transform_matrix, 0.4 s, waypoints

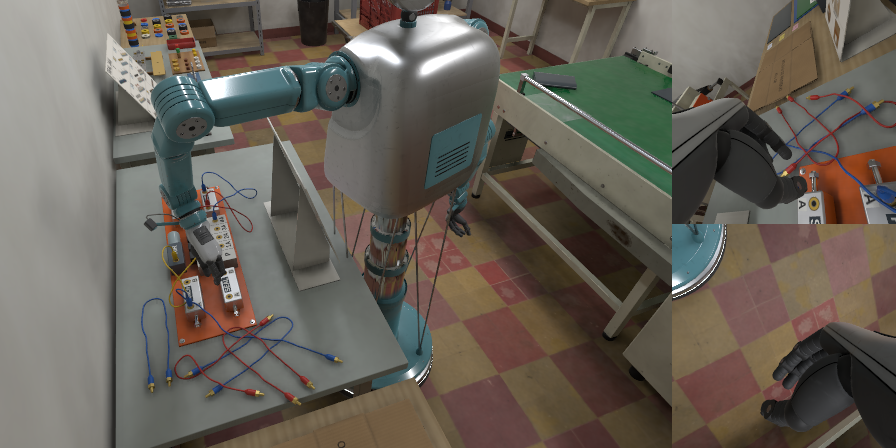R -21 -415 603, -68 -22 -70, 73 -11 -67, 25, tips 15 27 124, 21 67 125, 4 67 126. L 62 564 955, -5 3 -100, 99 12 -5, 14, tips 15 -26 124, 15 -67 125, 6 -43 74. Base. Camera -698 800 1795, 57 -48 -67, -63 -78 2
right matrix: -0.072 0.731 -0.678 -0.021 0.969 -0.110 -0.221 -0.415 -0.236 -0.673 -0.701 0.603; gripper: 0.025; thumb: 0.015 0.027 0.124; index: 0.021 0.067 0.125; middle: 0.004 0.067 0.126
left matrix: -0.121 0.991 -0.051 0.062 0.992 0.122 0.028 0.564 0.034 -0.048 -0.998 0.955; gripper: 0.014; thumb: 0.015 -0.026 0.124; index: 0.015 -0.067 0.125; middle: 0.006 -0.043 0.074
base: 0.000 0.000 0.000

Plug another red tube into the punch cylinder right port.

right matrix: -0.072 0.731 -0.678 -0.022 0.969 -0.110 -0.221 -0.415 -0.236 -0.673 -0.701 0.603; middle: 0.004 0.067 0.125
left matrix: -0.191 0.981 0.018 -0.002 0.877 0.179 -0.447 0.518 -0.442 -0.070 -0.895 0.903; index: 0.016 -0.067 0.125; middle: 0.006 -0.044 0.074
